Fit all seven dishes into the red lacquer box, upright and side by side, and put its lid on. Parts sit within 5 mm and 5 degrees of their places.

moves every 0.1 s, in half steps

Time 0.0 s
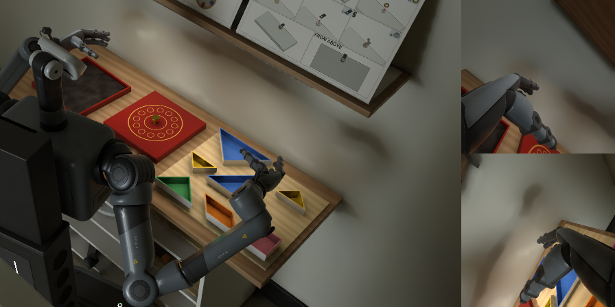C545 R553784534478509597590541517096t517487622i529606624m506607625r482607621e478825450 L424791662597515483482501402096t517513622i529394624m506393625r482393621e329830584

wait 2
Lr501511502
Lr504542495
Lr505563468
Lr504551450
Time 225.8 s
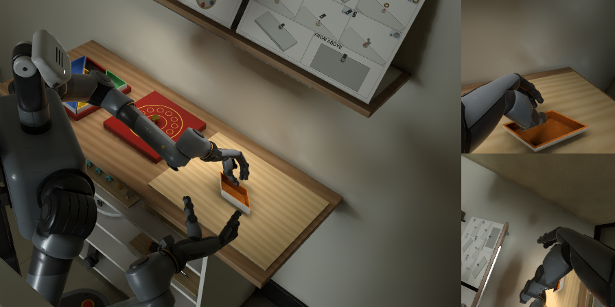C545 R515750455513486598595530491096t517487622i529606623m506607625r482607621e420812409 L545835559544582463435500424020t517471623i525435625m506435624r487460566e429789602

L501484502499502507500r500500501
L500496500501502506500
L500502500
hold
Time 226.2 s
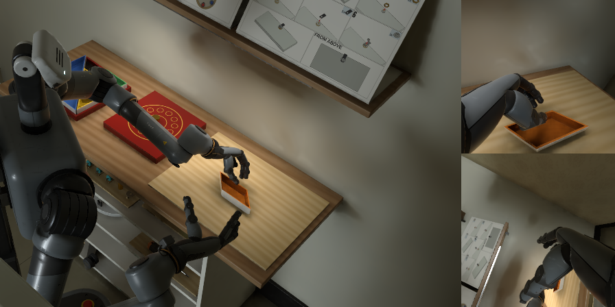C545 R515750455513486598595530491096t517487622i529606623m506607625r482607621e420812409 L545834559541583462434498425020t517471624i525435625m506435624r487460566e430786603

hold
L500504500
L500512500
L499522498
L499528498
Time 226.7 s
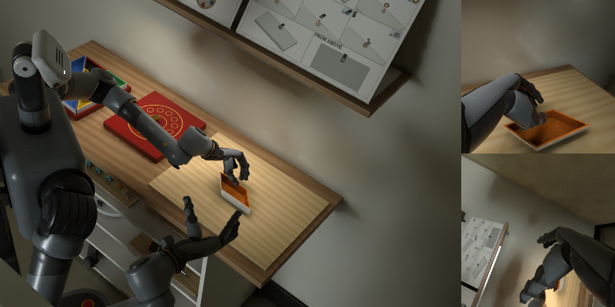C545 R515750455513486598595530491096t517487622i529606623m506607625r482607621e420812409 L545837559541583462434498425020t517471624i525435625m506435624r487460566e430787602

L500530500
L502530499
L501524497
L499514498
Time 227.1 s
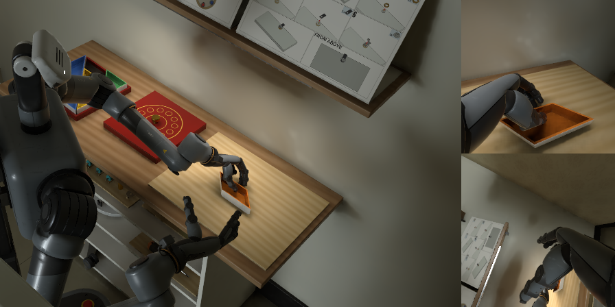C545 R515750455513487598595530491096t517487622i529606623m506607625r482607621e420812409 L546843559541583462434498425020t517471624i525435625m506435624r487460566e430790600

L498506501
Lr500500501
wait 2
Lt500495500i500505500m500505500
hold
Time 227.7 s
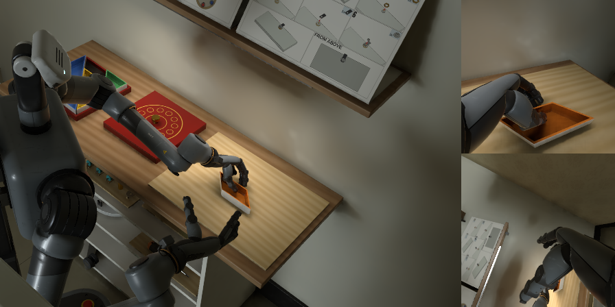C545 R515750455513486598595530491096t517487622i529606623m506607625r482607621e420812409 L546843559541583463434499425018t517470624i525436625m506436624r487460566e430791600

Lt500495500i500505500m500505500
Lt500496500i500505500m500505500
Lt500496500i500505500m500505500
Lt500496500i499505500m500505500
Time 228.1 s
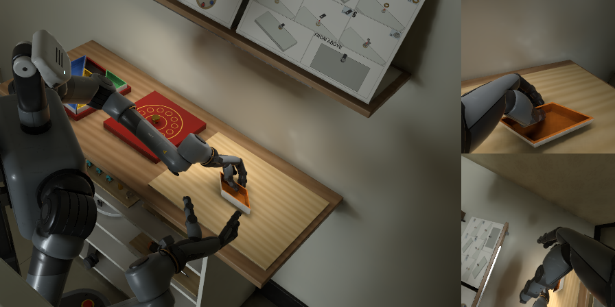C545 R515750455513486598595530491096t517487622i529606623m506607625r482607621e420812409 L546843559541583463434499425005t517464624i524443625m506443625r487460566e430791600

Lt500496500i499506500m500505500
Lt500496500i500502500m500501500
L500502500t500499499i500502499m500501499
L500496500t502484494i499509496m500508496r500500499
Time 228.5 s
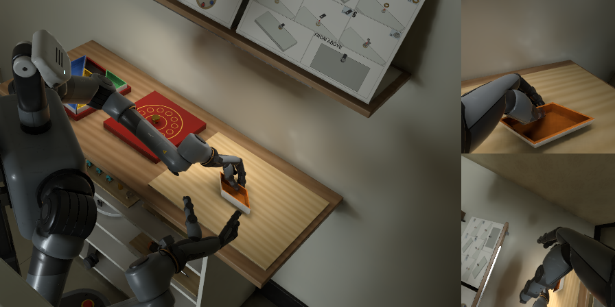C545 R515750455513486598595530491096t517487622i529606623m506607625r482607621e420812409 L545843559541583463434498425001t517462624i524445625m506445625r487460566e430791600

L500484500t504470485i499517492m500515491r500500497
L500468500500500500500t506461477i498521489m500520488e503480512
L498456501500498500500t505468483i499517492m500516491r500500497
L496450502500492500500t505472486i499515493m500514493r500500497
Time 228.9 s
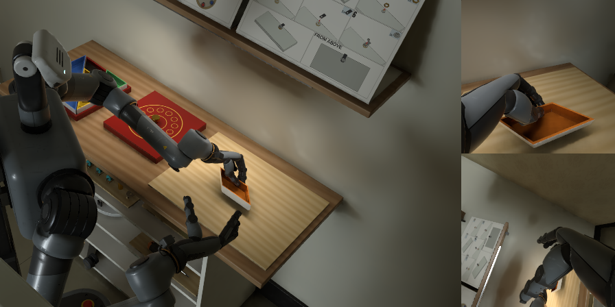C545 R515750455513486598595530491096t517487622i529606623m506607625r482607621e420812409 L545838559541583463435498424000t516460623i524447624m506446624r487460563e430788602

L496454500500484500500t506468483i499518492m500516491
L494462501500476500500t506465480i498520490m500518489r500500497
L490474498500466500500t507463479i498521490
L487484500500456500500r500499497e521514474
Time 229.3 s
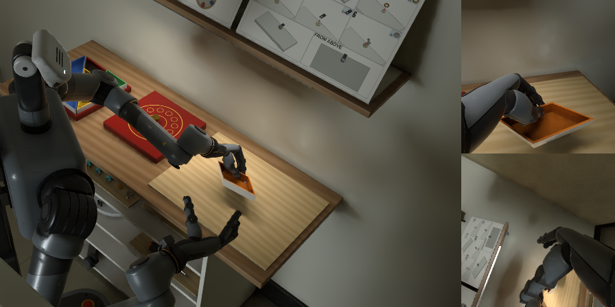C545 R515750455513486598595530491096t517487622i529606623m506607625r482607621e420812409 L544829560547583471449498414000t516460623i524446625m506446624r487460560e432788601

L486494498498450501500e526516467
L487498500500448500500r500499498
L488504499501450502500
L488508499501456502500
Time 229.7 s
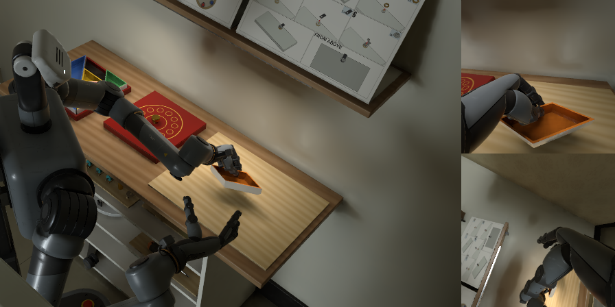C545 R515750455513486598595530491096t517487622i529606623m506607625r482607621e420812409 L541829560554583489484498401000t516460623i524446625m506446624r487458557e438792592

L490512498500464500500r500499499
L493512499500472500500
L496510500500482500500
L498508501500492500500e507500492
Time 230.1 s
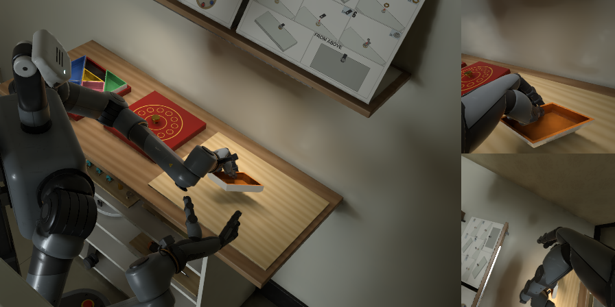C545 R515750455513487598595530491096t517487622i529606623m506607625r482607621e420812409 L540831561555583501505498400000t516460623i524447625m506446624r486457556e441796586

L498506501e504496500
L500502500
hold
hold
hold
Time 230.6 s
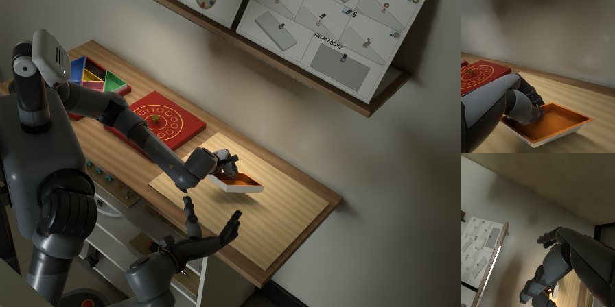C545 R515750455513487598595530491096t517487622i529606623m506607625r482607621e420812409 L540832561555584501506498400000t516460623i524447625m506446624r486457556e441795586

L500504500500498500500
L500512500501498497500
L500522500503500496500
L500530500505500496500
